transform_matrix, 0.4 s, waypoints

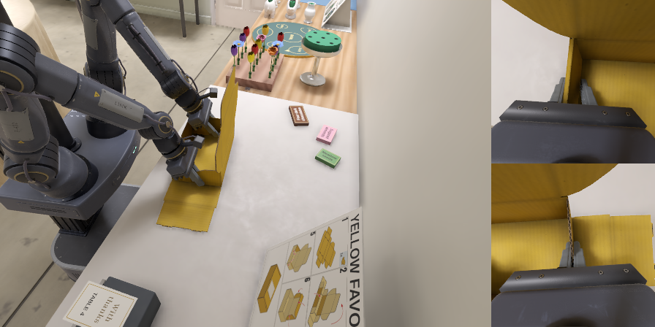R 471 -115 18, 47 -1 -88, 0 -100 1, 3. L 478 115 29, 52 15 -84, 0 -99 -17, 28. Base. Camera 633 -644 686, -4 68 -73, 99 11 6
right matrix: 0.885 -0.004 0.466 0.471 0.000 -1.000 -0.008 -0.115 0.466 0.007 -0.885 0.018; gripper: 0.003
left matrix: 0.853 0.004 0.522 0.478 -0.084 -0.986 0.146 0.115 0.515 -0.168 -0.840 0.029; gripper: 0.028
base: 0.000 0.000 0.000

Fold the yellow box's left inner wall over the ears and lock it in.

right matrix: 0.885 0.006 0.466 0.471 0.006 -1.000 0.000 -0.117 0.466 0.003 -0.885 0.014; gripper: 0.000
left matrix: 0.842 -0.002 0.540 0.480 -0.092 -0.986 0.138 0.115 0.532 -0.166 -0.830 0.041; gripper: 0.024
